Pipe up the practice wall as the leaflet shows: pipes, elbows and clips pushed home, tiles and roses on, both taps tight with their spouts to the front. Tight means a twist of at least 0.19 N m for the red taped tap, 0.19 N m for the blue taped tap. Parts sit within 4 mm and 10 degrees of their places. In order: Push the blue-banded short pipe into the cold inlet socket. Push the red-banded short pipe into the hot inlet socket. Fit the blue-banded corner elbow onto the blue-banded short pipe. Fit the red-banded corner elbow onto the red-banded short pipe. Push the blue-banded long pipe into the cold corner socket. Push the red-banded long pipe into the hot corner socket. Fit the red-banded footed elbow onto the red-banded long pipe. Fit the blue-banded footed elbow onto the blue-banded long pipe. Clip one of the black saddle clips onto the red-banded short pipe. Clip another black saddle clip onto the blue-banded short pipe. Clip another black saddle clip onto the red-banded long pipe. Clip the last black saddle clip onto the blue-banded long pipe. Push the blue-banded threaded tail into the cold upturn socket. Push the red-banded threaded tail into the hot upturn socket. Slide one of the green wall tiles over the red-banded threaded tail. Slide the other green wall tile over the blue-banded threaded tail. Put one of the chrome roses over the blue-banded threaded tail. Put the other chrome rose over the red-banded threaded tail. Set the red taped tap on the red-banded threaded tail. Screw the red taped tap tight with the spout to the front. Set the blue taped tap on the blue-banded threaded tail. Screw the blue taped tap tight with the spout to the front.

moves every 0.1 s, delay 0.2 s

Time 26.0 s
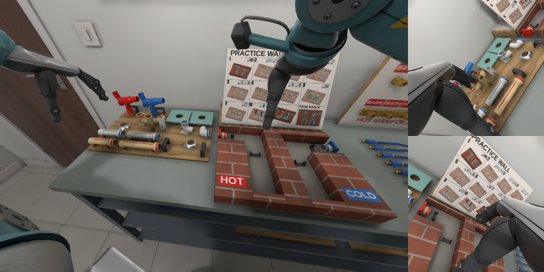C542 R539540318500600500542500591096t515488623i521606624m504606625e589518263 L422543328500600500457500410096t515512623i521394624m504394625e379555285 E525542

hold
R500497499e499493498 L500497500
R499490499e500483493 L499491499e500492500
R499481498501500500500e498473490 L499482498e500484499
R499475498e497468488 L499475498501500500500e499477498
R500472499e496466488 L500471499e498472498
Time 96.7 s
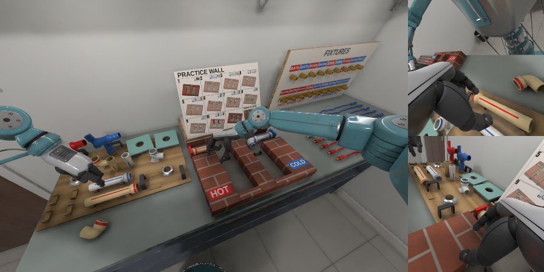C543 R509607333473586457418503557027t515517625i515576626m507543574e596547294 L415596301500600500402500520029t515483624i515423625m506456574e367544245 E500543

R453504464492481508500
R456505466493482507500e460519507
R465506472494485505500e464514505
R475505481495490503500e472510502
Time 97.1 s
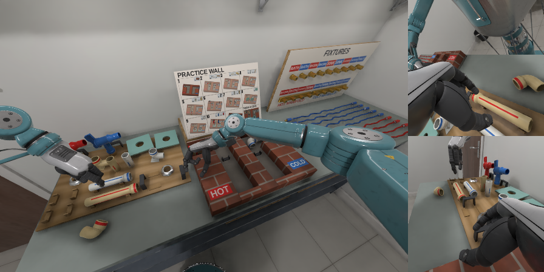C543 R489608316478577440405498532027t515517625i515576626m507543574e582557298 L415596301499600500402499520029t515483624i515423625m506456574e367544245 E500543

R488503490497495501500
R496501497
hold
hold
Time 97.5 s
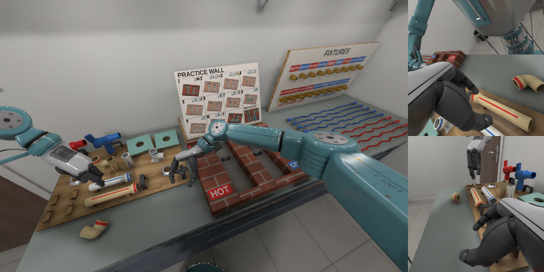C543 R481609309484573433402496519027t515517625i515576626m507543574e570561300 L415596302499600500402499520029t515483624i515423625m506456574e367544245 E500543

B500501500
B498507500
B494517500
B489529500
B485539500
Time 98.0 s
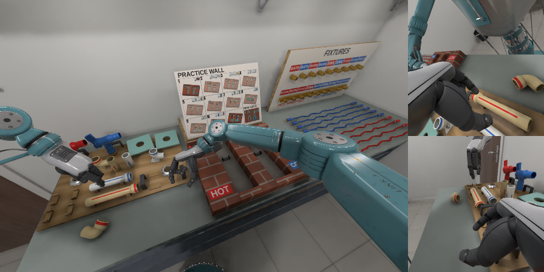C543 R480610309484573433402496519027t515517625i515576626m507543574e569561300 L415596301499600500402499520029t515483624i515423625m506456574e366544244 E500543

B482548500
B480554499
B479557499
B479557499
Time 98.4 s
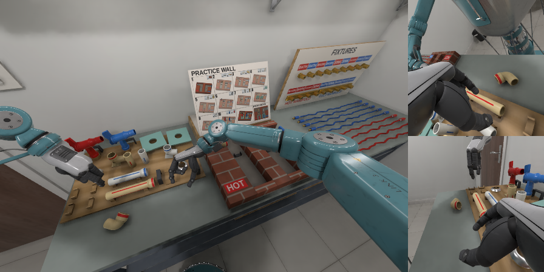C543 R480610309484573433402496519027t515517625i515576626m507543574e569561300 L415596301499600500402499520029t515483624i515423625m506456574e366544245 E500543

B480555500
B481551500
B484544499
B487535499
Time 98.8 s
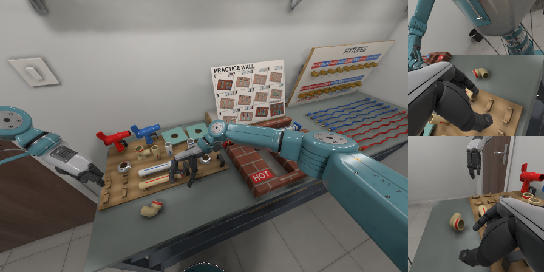C543 R480610309484573433402496519027t515517625i515576626m507543574e570561300 L415596302500600500402500520029t515483624i515423625m506456574e367545245 E500543

B491525500
B495513500
hold
R502500501500500501500
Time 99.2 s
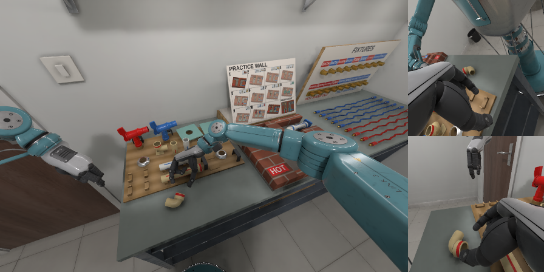C543 R481610309484573433402496519027t515517625i515576626m507543574e570561300 L415596302500600500402500520029t515483624i515423625m506456574e367545245 E500543

hold
hold
hold
hold
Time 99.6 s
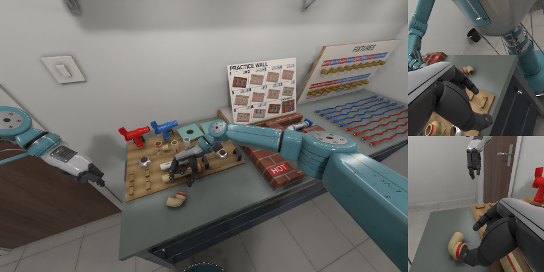C543 R480610309483573433402495519027t515517625i515576626m507543574e570562300 L415596301499600500402499520029t515483624i515423625m506456574e366544244 E500543

hold
R503508500
R505515499501500500500
R504512499
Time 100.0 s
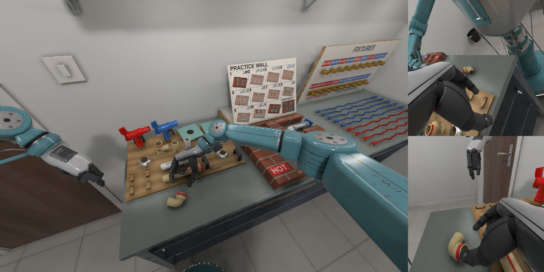C543 R480610309483573433402495519027t515517625i515576626m507543574e570562300 L415596302499600500402499520029t515483624i515423625m506456574e366544245 E500543

hold
hold
hold
hold
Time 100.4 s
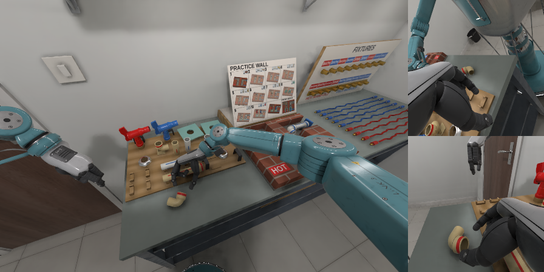C543 R482614309483573434402495519027t515517625i515576626m507543574e571564299 L415596302499600500402499520029t515483624i515423625m506456574e367544245 E500543

hold
R501500501
hold
R501500500
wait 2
R498508493500500501500
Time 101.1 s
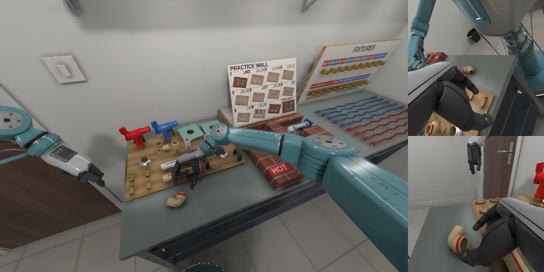C543 R482614309483573434402495519027t515517625i515576626m507543574e571564299 L415596302499600500402499520029t515483624i515423625m506456574e367544245 E500543

R495516486
R495518484
R496515486
R498509492
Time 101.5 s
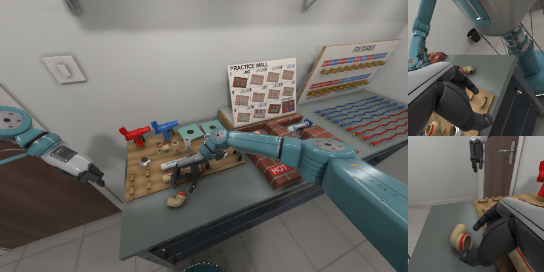C543 R481617306483573434402494519027t515517625i515576626m507543574e571566298 L415596302499600500402499520029t515483624i515423625m506456574e367544245 E500543

hold
hold
Rt500504500i500497500
Rt500506500i500494500
Rt500506500
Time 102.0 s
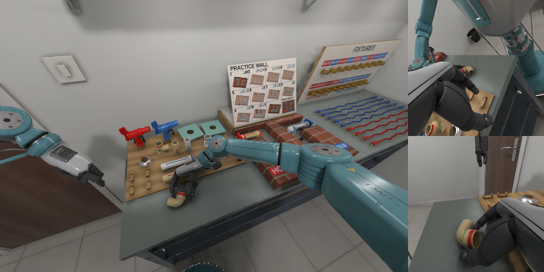C543 R480621303483573434402494519027t515517625i515576626m507543574e571569297 L415596302499600500402499520029t515483624i515423625m506456574e367544245 E500543

Rt500505500i500494500
Rt500505500i500494500
Rt500501500i500498500
Rt500504499i500495499
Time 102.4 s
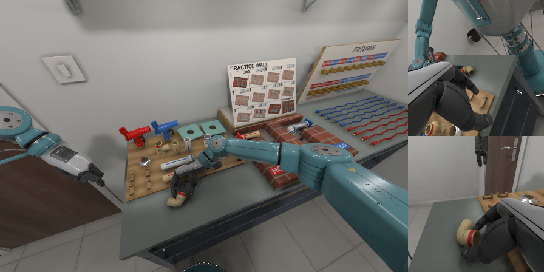C543 R480621303483573434402494519018t515523625i515570626m507543574e571569297 L415596302499600500402499520029t515483624i515423625m506456574e367544245 E500543

Rt501508498i501491498m500500497
Rt501511497i501489497
Rm500500497
Rt500512497i501488497m500500497
Rm500500497
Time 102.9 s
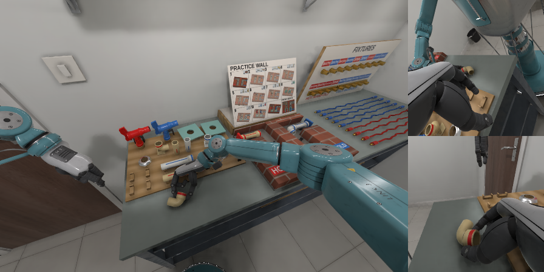C543 R480621303483573434402494519016t515524624i515568626m507544571e571569297 L415596302499600500402499520029t515483624i515423625m506456574e367544245 E500543

Rt501512498m500500497
R500498500
R500488500m500500497
R500475500e507483505
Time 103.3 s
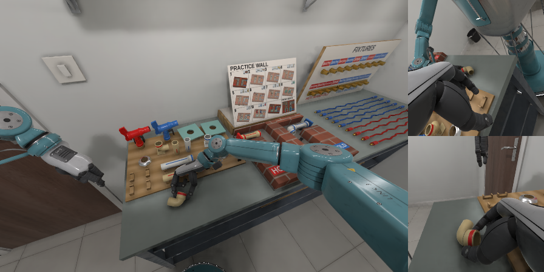C543 R480621303483573434402494519016t515524624i515568625m507544568e571569297 L415596302499600500402499520029t515483624i515423625m506456574e367544245 E500543

R503466501502500500500m500500497e512475506
R509463503506500499500e517471505
R523471507514501497500e530467501
R536481510523502496500m500501499e541462496
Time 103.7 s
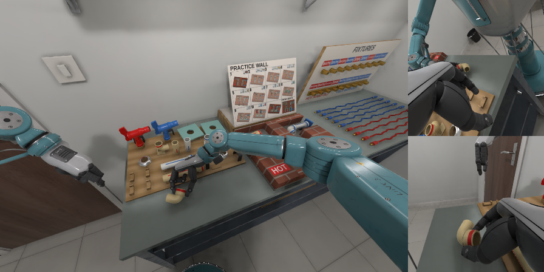C543 R481612303483574435402494519016t515524624i515568625m507544565e574563299 L415596302500600500402500520029t515483624i515423625m506456574e367544245 E500543

R548489513531503495500e549457489
R555492515536503493500e551454481
R557493516537503493500e547457475
R556494515536502493500e544466470
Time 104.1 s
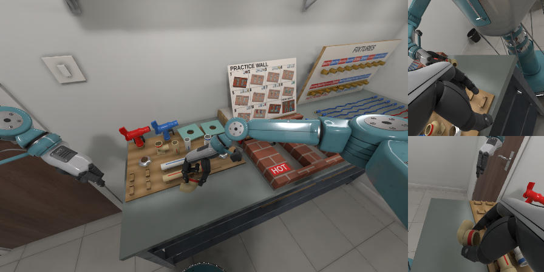C543 R495604308486592462402493520017t515524624i515568625m507544563e590546297 L415596301500600500402500520029t515483624i515423625m506456574e367545245 E500543

R554496513535502492500e543486466
R552497513535502492500e544511461
R554498515536503492500
R557499518538503491500
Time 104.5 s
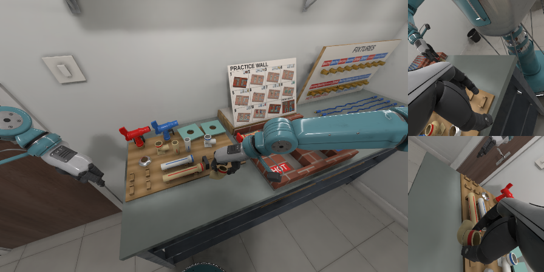C543 R519602316495599515402492521017t515524624i515568625m507545563e610534285 L415596302500600500402500520029t515483624i515423625m506456574e367545245 E500543

R555500518537503491500
R552501517535503491500
R548501516533503492500
R543501514529503493500e512519461
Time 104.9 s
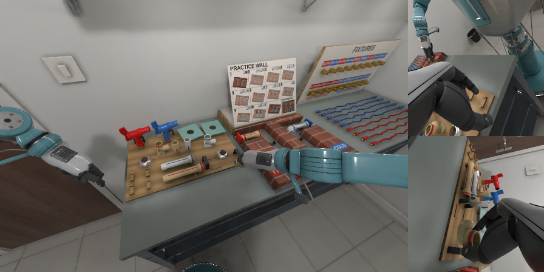C543 R543601325507577563403492521017t515524624i515568625m507545563e627544264 L415597302500600500402500520029t515483624i515423625m506456574e366545245 E500543

R539501513526502493500e508516468
R536501512524502493500
R531502510521502494500
R522501507516501496500
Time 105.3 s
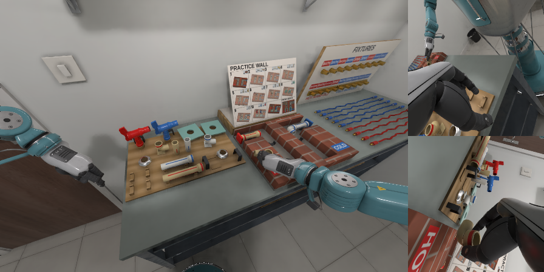C543 R562600332517543589403493522017t515524624i515568625m507545563e633551247 L415596302500600500402500520029t515483624i515423625m506456574e366544245 E500543

R510500504509500498500t500512497
hold
R500500500
hold
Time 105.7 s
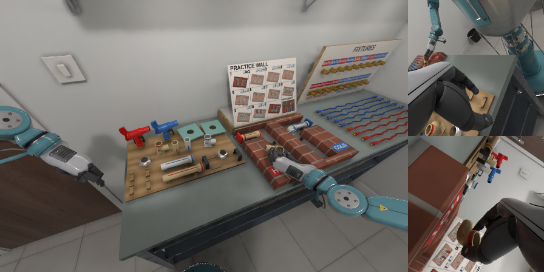C543 R572599335520521596403494522017t515524624i515568625m507545563e633553243 L415596301500600500402499520029t515483624i515423625m506456574e366544244 E500543

hold
R499507500t501515496i503486496
R499513500499500500500t502525492i504476492m500500501
R500515500t503534488i505468487
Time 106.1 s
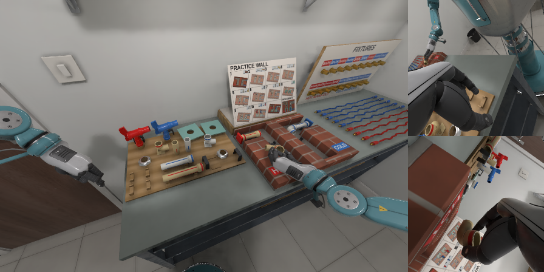C543 R572599335520520596403494522017t514524624i515568625m507545563e634553243 L415596301499600500402499520029t515483624i515423625m506456574e366544245 E500543

R500514500t503526492i504475491
R500509500t501508498i500491498m500500499
R500504500t502499500i499501500m500500499
Rt501498500i499502500
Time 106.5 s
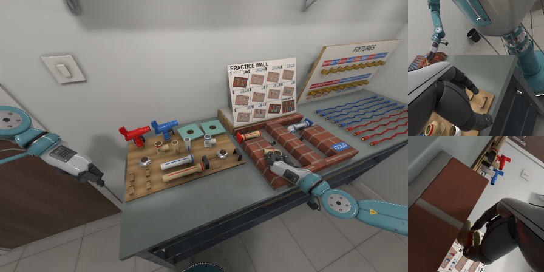C543 R572605335520521596403494522016t513525624i517567626m507545564e633556244 L415596301499600500402499520029t515483624i515423625m506456574e366544245 E500543

Rt501498500i500502500
Rt500498500i499502500
Rt500495500i500506500m500500502
Rt500494500i499507500m500499506
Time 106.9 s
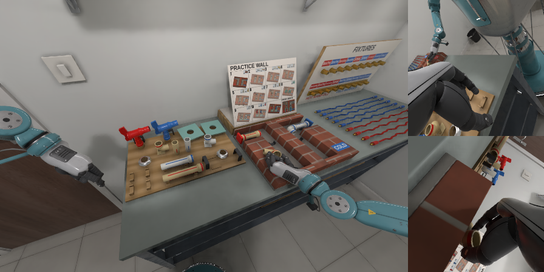C543 R572606335520521596403494522020t515522624i516570626m507545563e632556245 L415596301500600500402499520029t515483624i515423625m506456574e366544245 E500543

Ri500505500
Rm499500506
Rm499500506
Rt501500500
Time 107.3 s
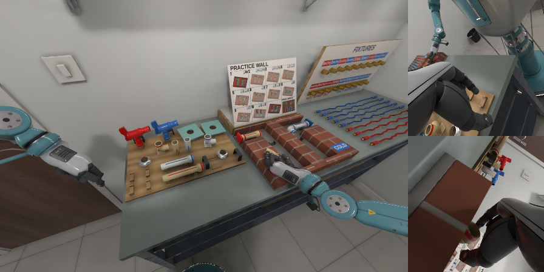C543 R572606335520521596403494522028t514516624i515577626m507544568e632556245 L415596301499600500402499520029t515483624i515423625m506456574e367544245 E500543

hold
hold
R500498498
R498490491
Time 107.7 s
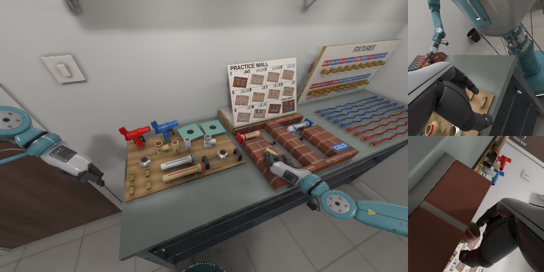C543 R572606335520521596403494522029t515516624i515577626m506543574e632556245 L415596301499600500402499520029t515483624i515423625m506456574e367544245 E500543

R496482484
R496478481
R497480482
R498488489
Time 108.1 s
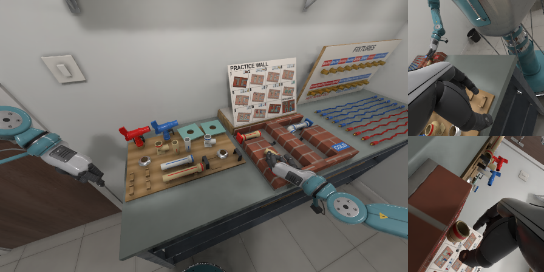C543 R571601331520521596403494522029t515516624i515577626m506544574e634554242 L415596301500600500402500520029t515483624i515423625m506456574e366544245 E500543

hold
hold
hold
R498499508494509503500t500503500i500497500
R497498515488519506500t500504500i500496500
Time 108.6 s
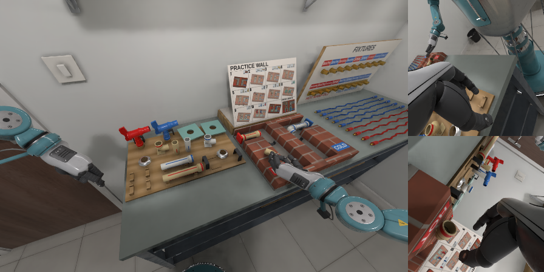C543 R570596327521521596403494522029t515516624i515577626m506544574e635550238 L415596301500600500402500520029t515483624i515423625m506456574e366544244 E500543

R496498519484524507500t500501500i500498500
R497499521480528509500t500503500i500496499
R496499522478531511500t501514498i501486497m500500498
R496500522479532513500t499500500i500499500m500500501e471511555
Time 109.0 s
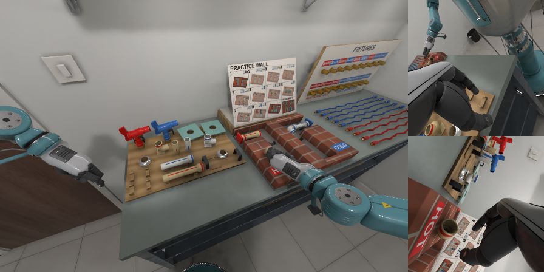C543 R570596332539536585411492544025t515519624i516574626m506543574e632555246 L415596301499600500402499520029t515483624i515423625m506456574e367544244 E500543

R497499521481533515500t499498501
R498498519483533518500t499495501
R499499516485533520500i499502500
R501499514487533521500
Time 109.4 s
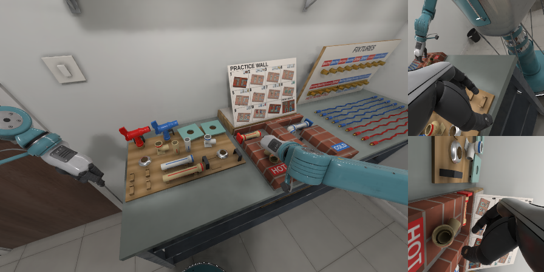C543 R570597340560566546441497581019t515522624i516570625m506543574e621560268 L415596302499600500402499520029t515483624i515423625m506456574e367544245 E500543

R502499512490533522500
R502499509493533523500
R503500505497533524500e493503505
R503501502500532524500
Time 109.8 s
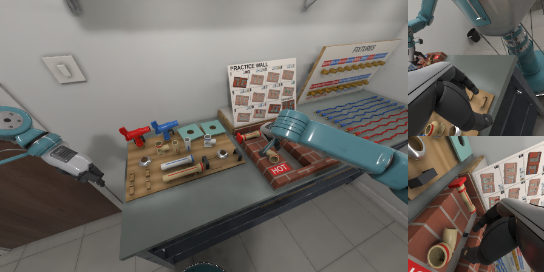C543 R569598344547588503486504599021t515521625i515572625m506543575e611562279 L415596302499600500402499520029t515483624i515423625m506456574e367545245 E500543

R504501500501531523500
R504501499501529521500
R503501499501523516500
R501501499501512508500
